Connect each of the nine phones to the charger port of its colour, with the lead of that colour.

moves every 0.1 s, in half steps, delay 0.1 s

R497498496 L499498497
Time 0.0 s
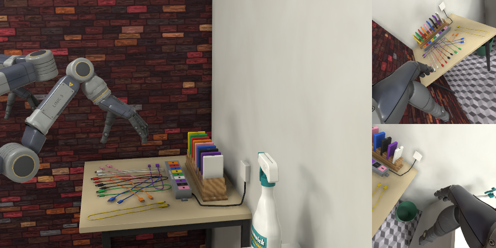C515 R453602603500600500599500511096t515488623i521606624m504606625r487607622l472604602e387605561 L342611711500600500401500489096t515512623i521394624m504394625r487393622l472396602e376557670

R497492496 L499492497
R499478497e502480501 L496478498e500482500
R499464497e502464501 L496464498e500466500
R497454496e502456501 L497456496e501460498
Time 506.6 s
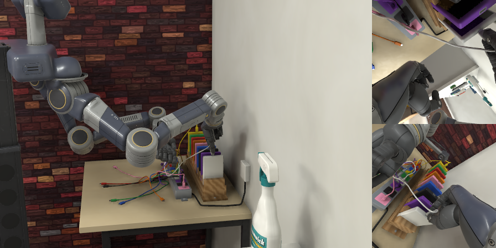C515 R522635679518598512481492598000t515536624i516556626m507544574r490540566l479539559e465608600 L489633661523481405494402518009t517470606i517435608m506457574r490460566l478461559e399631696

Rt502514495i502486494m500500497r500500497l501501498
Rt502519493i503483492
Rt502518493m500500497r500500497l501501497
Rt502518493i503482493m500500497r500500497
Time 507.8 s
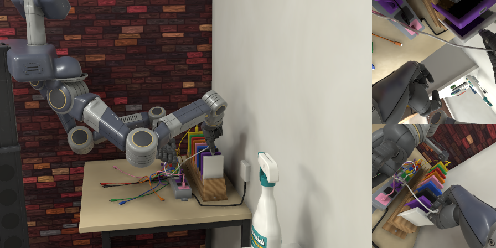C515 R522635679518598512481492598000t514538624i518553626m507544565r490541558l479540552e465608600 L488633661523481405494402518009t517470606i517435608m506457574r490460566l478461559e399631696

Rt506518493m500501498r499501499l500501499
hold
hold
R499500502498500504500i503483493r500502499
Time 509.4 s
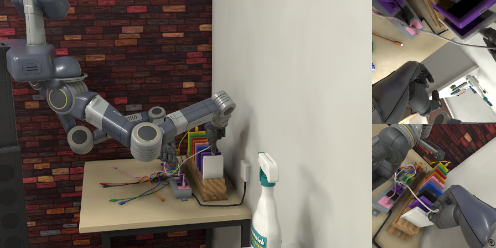C515 R523635679506599510480491598000t515539624i517554626m507545563r490543556l478542551e469605605 L488633661523481405494402518009t517470606i517435608m506457574r490460566l478461559e400631696

R499510502500490500500
R500510500498492499500
R498512499498494499500
R498514499
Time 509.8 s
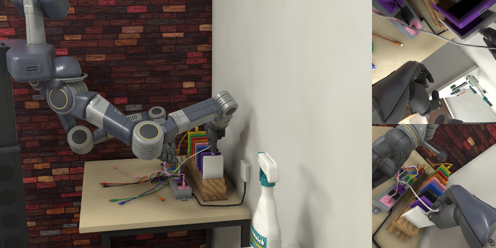C515 R523635679506599511474491596000t516539624i517554626m507545563r490543556l478542551e470604606 L488633661523481405494402518009t517470606i517435608m506457574r490460566l478461559e400631696

hold
R501514498
hold
hold
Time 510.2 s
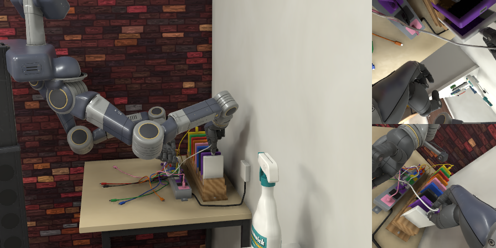C515 R523636679506599511473491596000t516540623i517554626m507545563r490543556l478542551e470604607 L488633661523481405494402518009t517470606i517435608m506457574r490460566l478461559e400631696

R500514500t505528487i506469483
R502514501499500502500t506530485i507467481
R504516500497500505500i507467480
R504516500497500507500
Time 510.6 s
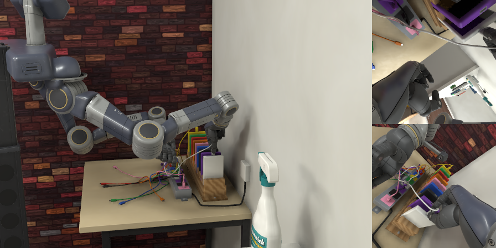C515 R523636679506599511473491596000t516540623i517554626m507545563r490543556l478542551e470604607 L488633661523481405494402518009t517470606i517435608m506457574r490460566l478461559e400631696

R501518498499500497500i507467481e498502495
R497518496501500489500
R497518496499500497500
R503514499497500510500
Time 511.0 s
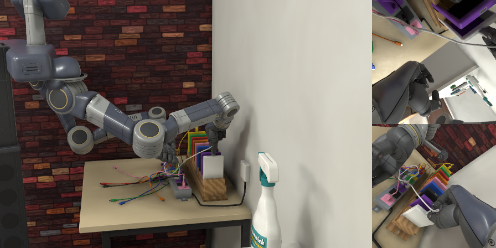C515 R523637679506599511472491596000t517540624i516554625m507545563r490543556l478542551e470604606 L488633661523481405494402518009t517470606i517435608m506457574r490460566l478461559e400631696

R503514499497500507500
R498516499500500496500t504531485
hold
R498514499499500497500
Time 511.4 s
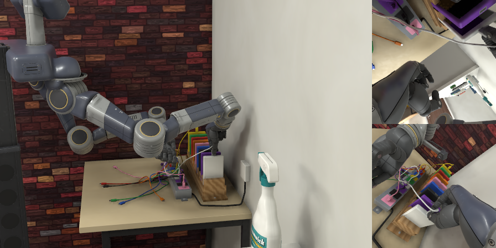C515 R523637679504599511473490596000t517540624i516554625m507545563r490543556l478542551e470604607 L488633661523481405494402518009t517470606i517435608m506457574r490460566l478461559e400631696

hold
hold
R498510499t503523490i505474487
R500504500t501508497i502491497
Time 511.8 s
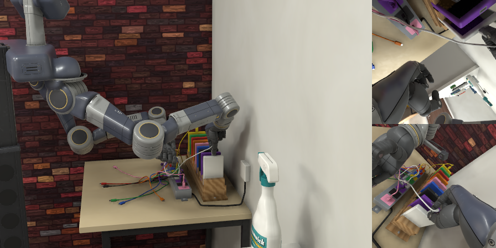C515 R523637679505599512472490596000t517540624i516554626m507545563r490543556l478542551e470604607 L488633661523481405494402518009t517470606i517435608m506457574r490460566l478461559e400631696

R499500502t500499500i500501500
R499498502t500498500i500502500
R497496501t500497500i499503500
R496494503t500496500i499503500
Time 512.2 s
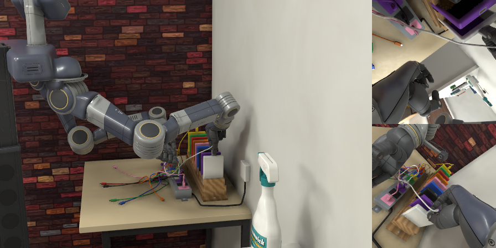C515 R524636679505599511473491596000t517538624i517557626m507545563r490543556l478542551e470604607 L489633661523481405494402518009t517470606i517435608m506457574r490460566l478461559e400631696

Rt499492500i499508499m500499505r500498504l501498502
Rt499494500i499506499m500499504l501498505
R496498500m500499508r500498507l500499504
Rr500500504l500499503
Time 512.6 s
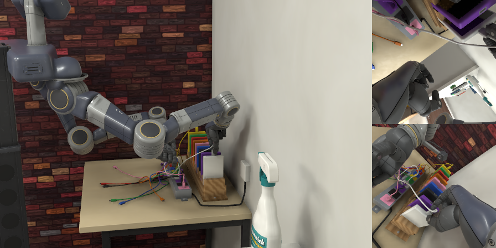C515 R524636679505599511472491596007t516531624i516563625m507544566r490541559l479540553e470604607 L489633661523481405494402518009t517470606i517435608m506457574r490460566l478461559e399631695

Rm499501504r500500502
Rm499500502r500500502l500500502 Le501504512
Rm500500502r500500502l500500502 Le500514529
Rm500500502 Le499520539
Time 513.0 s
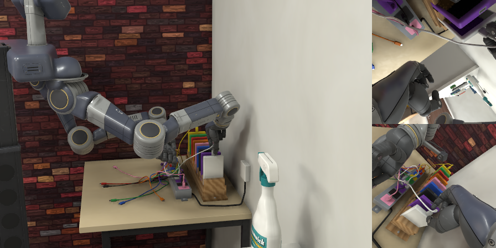C515 R523636679505599511472491596009t516530624i515564625m506544571r490541563l478539556e470604607 L489633661523481405494402518009t517470606i517435608m506457574r490460566l478461559e399632696

Rm500500502r500500502l501500502 Le501518540
Le502516538
Le502514538
Rr500499501l500500501 Le502512538
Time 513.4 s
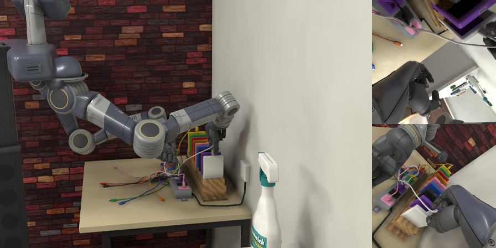C515 R523636679505599511472491596009t516530624i515564625m506543574r490541565l479539559e470604607 L489633661523481405494402518009t517470606i517435608m506457574r490460566l478461559e399636705

Le502508537
R497498501
hold
hold
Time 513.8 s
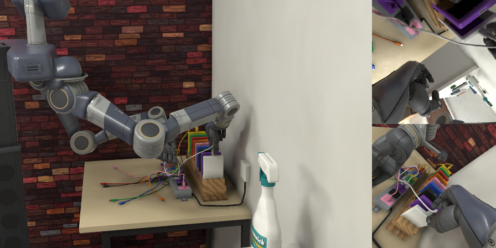C515 R523636679505599511472491596009t516530624i515564625m506543574r490540566l478539560e470603606 L489633661523481405494402518009t517470606i517435608m506457574r490460566l478461559e399638711

Lt500501500
R497500501
R497498501
R497494501
R497478501
R497462501
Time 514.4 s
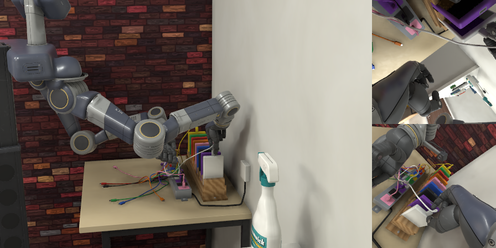C515 R524636679505599511473491596009t516530624i515564625m506543574r490540566l478539560e470603607 L489633661523481405494402518010t517471606i517435608m506457574r490460566l478461559e399638711

R495446502
R495436502e513464500 L496498505501500498500
R495456502 L491490518507500495500
R497484501 L487484536519500489500
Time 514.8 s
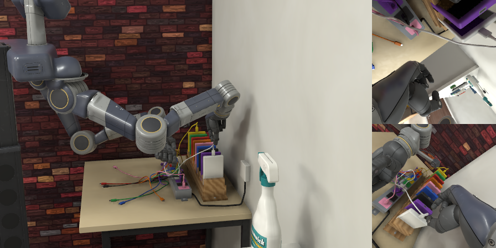C515 R523625679505599511472491596009t516530624i515564625m506543574r490540566l478539560e472598606 L488633661523481405493402518010t517471606i517435608m506457574r490460566l478461559e399638711

L478484565534500476500
L473488589547500467500
L469492603551502462500
R495496502501498498500 L467496606551504462500
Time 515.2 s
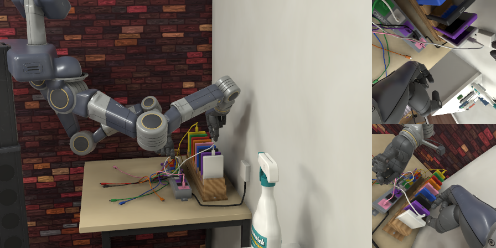C515 R524623679505599511472491596009t516530624i515564625m506543574r490540566l478539560e473597606 L485631674522500402478403495010t517471606i517435608m506457574r490460566l478461559e397640716

R485486508504492495500 L467500606551508462500
R473478520511482492500 L469504607550510464500
R451480538520468485500 L471510608551514467500
R432486554527458480500 L473514607552518470500
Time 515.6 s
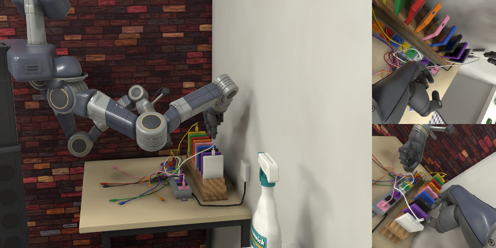C515 R521621681508599515466488593009t516530624i515564625m506543574r490540566l478539560e472598606 L478632697522531407451421462010t517471606i517435608m506457574r490460566l478461559e392643723

R421494562531454477500e487544509 L475516608552520474500
R417500567531452477500e488542516 L476520606555522478500
R416504569531452477500e488544525 L479524603555524482500
R416506569531452477500e487542532 L480530601558524486500
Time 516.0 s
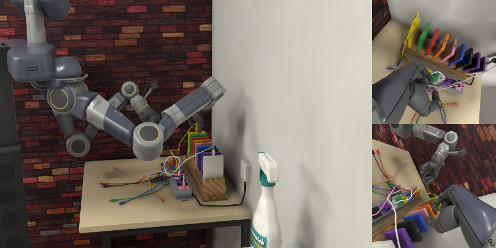C515 R506619695514591540435478573009t516530624i515564625m506543574r490540566l478539560e469607608 L473637721519561423431452445010t517471606i517435608m506457574r490460566l478461559e388645729

R419508568531452477500e490538535 L483536600559524488500
R418508569531452477500e492534540 L485542597558524490500
R421510568531452477500e495528544 L488556594555524491500
R424510566531452477500e495522547 L493566590553526492500
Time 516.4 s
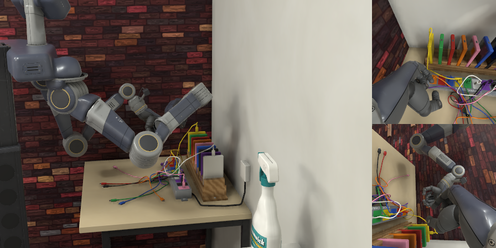C515 R488620711510576564410479539009t516530624i515564625m506543574r490540566l478539560e467616615 L470646744514587453418483445010t517471606i517435608m506457574r490460566l478461559e384647733

R428510563531452477500e498516550 L499582577549528495500
R435510557530454479500e500510551 L502592561545526495500
R451508543524462483500e503504541 L502588537531518495500
R467504527519472487500 L502570514517510497500
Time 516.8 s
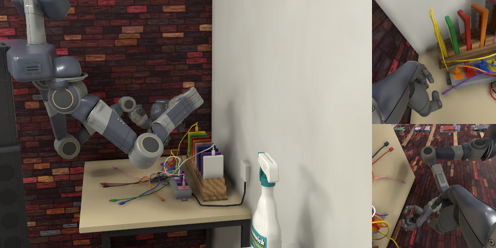C515 R472622725496559581400491501009t516530624i515564625m506543574r490540566l478539560e466619626 L469664763512598484408505460010t517471606i517435608m506457574r490460566l478461559e375649733

R484502510511486492500 L501538503507506499500
R495500502504496497500 L499512497503502499500
L499500497
hold
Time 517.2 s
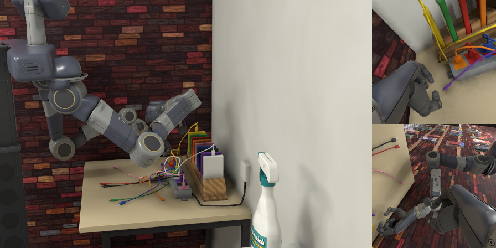C515 R468623729488552585401498488009t516530624i515564625m506543574r490540566l478539560e467620629 L470673765512599492406509466010t517471606i517435608m506457574r490460566l478461559e371650731

hold
hold
R499500497
R500500496 L499498497
hold
